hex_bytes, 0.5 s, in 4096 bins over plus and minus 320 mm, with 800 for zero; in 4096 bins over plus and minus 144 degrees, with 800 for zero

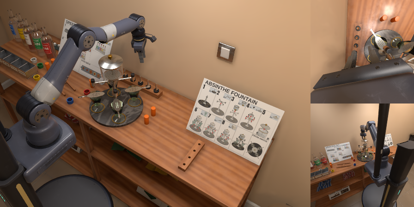R -71 1010 1364, 11 99 -2, -16 0 -99, 37. Base. Camera 1290, 0 71 71, 100 0 0

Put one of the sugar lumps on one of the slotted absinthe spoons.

803800801800800800AA880AACC801
